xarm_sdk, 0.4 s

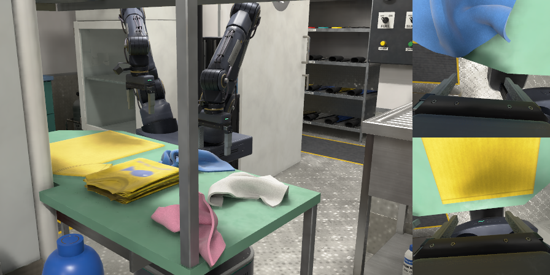R 305 48 976, 0 0 -100, 0 -100 0, 110. L 255 365 877, 0 0 -100, 0 -100 0, 110. Base. Camera 1238 1280 1267, -70 -67 -26, -69 72 0
right.set_servo_cartesian([305.1, 48.2, 975.9, 179.9, 0.1, 0.0])
right.set_gripper_position(850)
left.set_servo_cartesian([255.5, 365.1, 877.3, 179.9, 0.1, 0.0])
left.set_gripper_position(850)
base.move(0.0, 0.0, 0.0)

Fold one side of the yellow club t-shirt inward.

right.set_servo_cartesian([303.3, 57.9, 969.9, 179.8, 0.2, 0.0])
right.set_gripper_position(750)
left.set_servo_cartesian([258.8, 364.2, 923.5, 179.9, 0.0, 0.0])
